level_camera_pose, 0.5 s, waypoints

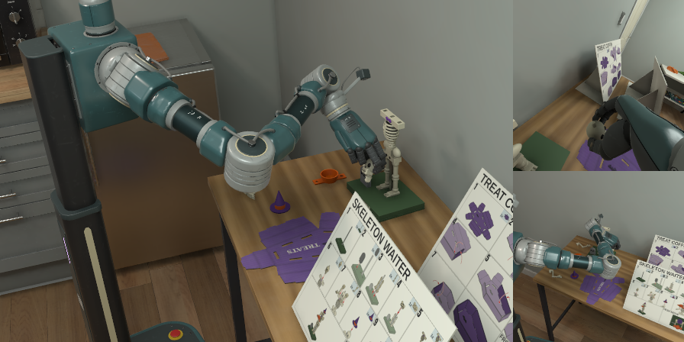R 199 893 1485, 28 96 8, 41 -4 -91, 28, tips 15 25 124, 24 67 125, 6 69 125, -10 42 56, -22 42 51. Base. Camera 1903, -4 51 86, 100 8 0
R550723621528596508541496409028t500500500i500500500m500500500r500500500l500500500 B500500500

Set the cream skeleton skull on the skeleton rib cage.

R560704643554581522540498408013t503521494i498491497m500489496l501499501
